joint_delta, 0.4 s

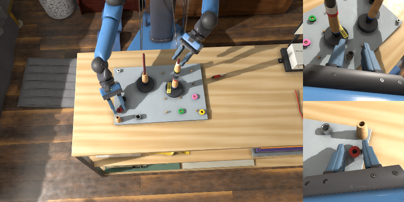R joints 16 15 64 43 -45 119, 659 -267 33, 71 30 -64, 39 -92 0, 39. L joints -13 -11 112 32 -62 138, 471 23 128, 50 -59 -64, -76 -65 0, 37. Torso joints 746. Base. Camera 1129 -135 1290, -37 2 -93, 5 100 0

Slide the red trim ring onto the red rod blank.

R500502498498500501461 B500500500
